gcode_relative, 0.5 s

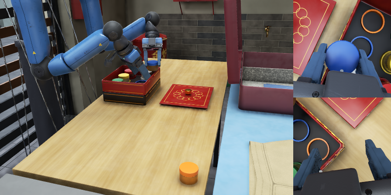R 431 -37 157, 30 43 -85, 80 -60 -1, 78. L 426 138 147, 15 -50 -85, -96 -27 -1, 52. Base. Camera 835 -1091 526, -31 87 -39, 94 33 -4

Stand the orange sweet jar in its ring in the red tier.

T1 G91 G1 X81.5 Y-126.9 Z-22.0 A0.2 B0.4 C-21.8 S77.8
T2 G91 G1 X-37.8 Y-31.0 Z-0.1 A0.1 B0.1 C-1.2 S41.7
